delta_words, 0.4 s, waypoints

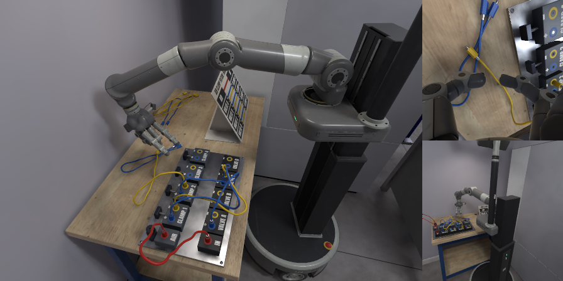R -264 645 728, 28 96 -5, 78 -26 -57, 22, tips 0 -23 158, 30 125 156, 0 21 160, -30 123 158. Base. Camera 747, -1 65 76, 100 2 0

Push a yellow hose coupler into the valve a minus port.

R left 7 down 44 away 3 tipaway 3 ccw 11 tipleft 5 open 1t500500500m500500500r500502498 B500500500
